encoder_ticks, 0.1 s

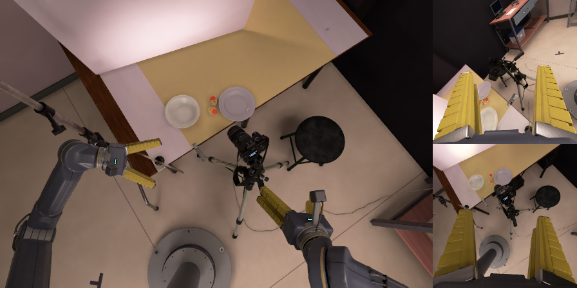R joints 77 57 -60 138 -142 101 39, 521 -212 487, 55 28 -78, 19 -96 -20, 110. L joints 17 37 -8 115 -106 83 -92, 516 175 357, 22 -92 -32, -92 -9 -37, 110. Camera 442 -38 1188, 22 6 -97, 29 -96 1
2928,2693,1362,3613,432,3200,2488,110,2244,2474,1952,3361,847,2987,998,110

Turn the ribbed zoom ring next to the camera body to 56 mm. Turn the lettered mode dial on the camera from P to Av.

2848,2693,1354,3575,369,3079,2454,110,2302,2449,1855,3329,758,2963,990,110
